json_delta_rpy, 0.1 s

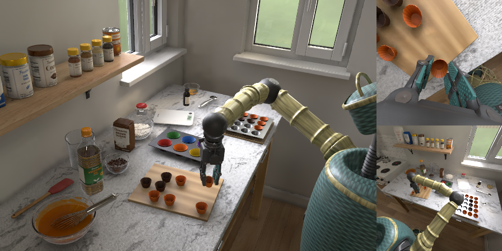R 545 153 102, 1 1 -100, -71 -71 -1, 35. Base. Camera 18 1096 913, 49 -73 -48, -82 -57 4

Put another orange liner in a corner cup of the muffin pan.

{"arm": {"position": {"x": 9.2, "y": -27.6, "z": -1.9}, "rotation": {"roll": 0.2, "pitch": 0.0, "yaw": 0.5}, "grip": 0.29}}
